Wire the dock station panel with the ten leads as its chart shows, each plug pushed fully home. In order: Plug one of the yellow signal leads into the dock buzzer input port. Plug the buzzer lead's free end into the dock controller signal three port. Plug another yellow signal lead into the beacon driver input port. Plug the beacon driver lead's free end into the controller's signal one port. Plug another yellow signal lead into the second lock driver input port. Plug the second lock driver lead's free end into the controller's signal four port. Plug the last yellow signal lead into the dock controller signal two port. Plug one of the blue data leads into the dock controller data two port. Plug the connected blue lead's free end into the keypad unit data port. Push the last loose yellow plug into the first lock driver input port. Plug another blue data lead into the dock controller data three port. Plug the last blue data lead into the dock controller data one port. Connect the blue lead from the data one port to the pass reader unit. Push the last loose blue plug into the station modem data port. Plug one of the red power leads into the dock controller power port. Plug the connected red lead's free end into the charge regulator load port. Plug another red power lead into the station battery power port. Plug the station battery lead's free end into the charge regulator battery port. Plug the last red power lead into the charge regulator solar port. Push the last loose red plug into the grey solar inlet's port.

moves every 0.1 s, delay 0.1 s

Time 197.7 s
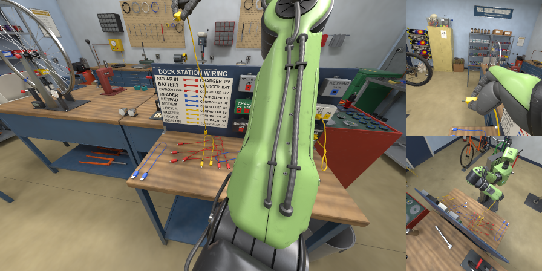C535 R485487371457582461414476545001t514535624i516558625m507545563r490543556e538498325 E440536

hold
hold
B497500499
B488500497
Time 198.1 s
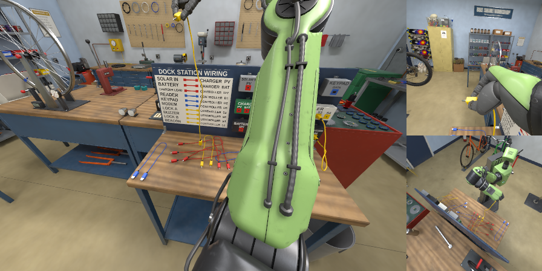C535 R485487371457582461414476545001t514535624i516558625m507545563r490543556e538498325 E440536

B476500495
B463500492
B452501489
B445501488
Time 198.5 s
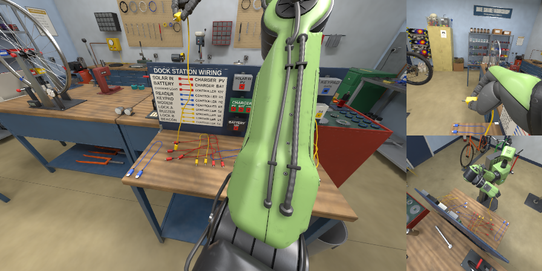C536 R485487371457582461414477545001t514535624i516558625m507545563r490543556e539498324 E440536

B440501489
B438501489
B439501488
B441501489
